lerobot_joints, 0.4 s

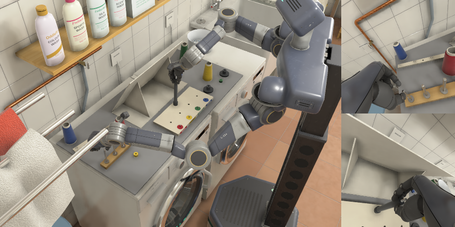R joints 13 93 -95 88 58 -97 109, 534 -51 183, 0 1 -100, 82 -57 -1, 6, tips 8 37 123, 24 53 124, 6 62 125, -10 43 56, -22 42 51. L joints 42 64 -38 44 57 -66 -18, 677 406 132, 4 -21 -98, -100 4 -5, 8, tips 15 -30 124, 15 -63 126, 6 -44 74, -10 -41 66, -21 -39 60. Torso joints 633. Base. Camera 68 1162 1229, 27 -66 -70, -93 -38 0
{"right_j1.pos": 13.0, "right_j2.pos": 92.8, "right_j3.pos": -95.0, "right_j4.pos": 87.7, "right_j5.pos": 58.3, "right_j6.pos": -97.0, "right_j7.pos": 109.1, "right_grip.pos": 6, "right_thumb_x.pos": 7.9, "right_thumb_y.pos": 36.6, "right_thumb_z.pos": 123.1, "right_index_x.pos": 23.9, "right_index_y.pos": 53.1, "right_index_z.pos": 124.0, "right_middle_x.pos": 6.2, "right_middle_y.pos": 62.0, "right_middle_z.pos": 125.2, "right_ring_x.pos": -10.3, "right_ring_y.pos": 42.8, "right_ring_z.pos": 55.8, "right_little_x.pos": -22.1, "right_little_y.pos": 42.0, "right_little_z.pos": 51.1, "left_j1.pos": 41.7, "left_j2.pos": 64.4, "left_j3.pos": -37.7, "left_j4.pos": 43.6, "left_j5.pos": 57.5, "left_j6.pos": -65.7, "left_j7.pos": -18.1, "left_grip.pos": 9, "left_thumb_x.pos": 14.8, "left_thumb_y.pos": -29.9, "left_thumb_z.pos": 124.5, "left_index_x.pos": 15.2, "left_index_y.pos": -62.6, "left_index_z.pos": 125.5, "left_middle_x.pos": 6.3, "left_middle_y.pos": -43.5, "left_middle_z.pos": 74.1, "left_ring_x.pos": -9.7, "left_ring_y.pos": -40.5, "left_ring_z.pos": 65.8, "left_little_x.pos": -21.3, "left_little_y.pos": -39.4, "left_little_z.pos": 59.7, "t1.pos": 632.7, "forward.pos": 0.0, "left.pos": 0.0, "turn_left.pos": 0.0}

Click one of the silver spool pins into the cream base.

{"right_j1.pos": 9.9, "right_j2.pos": 92.1, "right_j3.pos": -94.3, "right_j4.pos": 83.6, "right_j5.pos": 59.9, "right_j6.pos": -103.2, "right_j7.pos": 115.8, "right_grip.pos": 0, "right_thumb_x.pos": 24.2, "right_thumb_y.pos": 63.0, "right_thumb_z.pos": 111.7, "right_index_x.pos": 21.3, "right_index_y.pos": 46.1, "right_index_z.pos": 120.4, "right_middle_x.pos": 5.4, "right_middle_y.pos": 44.2, "right_middle_z.pos": 117.3, "right_ring_x.pos": -10.6, "right_ring_y.pos": 42.2, "right_ring_z.pos": 56.0, "right_little_x.pos": -21.4, "right_little_y.pos": 41.2, "right_little_z.pos": 50.8, "left_j1.pos": 41.9, "left_j2.pos": 64.0, "left_j3.pos": -37.8, "left_j4.pos": 44.5, "left_j5.pos": 57.3, "left_j6.pos": -65.8, "left_j7.pos": -17.8, "left_grip.pos": 8, "left_thumb_x.pos": 14.7, "left_thumb_y.pos": -29.8, "left_thumb_z.pos": 124.5, "left_index_x.pos": 15.0, "left_index_y.pos": -62.9, "left_index_z.pos": 125.5, "left_middle_x.pos": 6.2, "left_middle_y.pos": -43.5, "left_middle_z.pos": 74.0, "left_ring_x.pos": -9.7, "left_ring_y.pos": -40.6, "left_ring_z.pos": 65.9, "left_little_x.pos": -21.1, "left_little_y.pos": -39.4, "left_little_z.pos": 59.8, "t1.pos": 634.1, "forward.pos": 0.0, "left.pos": -0.1, "turn_left.pos": 0.0}
